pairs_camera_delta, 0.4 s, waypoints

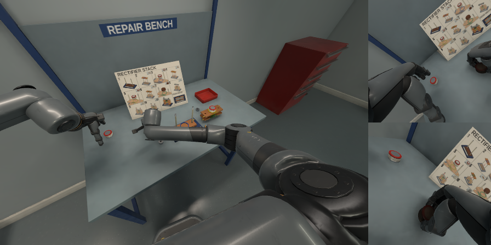R -207 53 727, 0 68 73, -53 -62 58, 36, tips 17 19 123, 26 71 124, 6 71 124, -13 42 57. L -364 42 533, 0 68 74, 42 67 -61, 96, tips 17 13 122, 29 -106 123, 6 -107 125, -18 -107 121. Base. Head -19 47. Camera 594, 0 -68 -73

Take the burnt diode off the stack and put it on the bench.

R: position x=+1 y=+6 z=+6 rotation rx=+0.0 ry=+0.0 rz=+0.0 grip=-14 thumb thumb_x=+3 thumb_y=+30 thumb_z=-9 index index_x=-1 index_y=-15 index_z=-4 middle middle_x=+0 middle_y=-15 middle_z=-6 ring ring_x=+0 ring_y=-1 ring_z=+1 | L: position x=+0 y=+0 z=+0 rotation rx=-0.2 ry=+0.3 rz=+0.5 | base forward=+0 left=+0 turn_left=+0.0
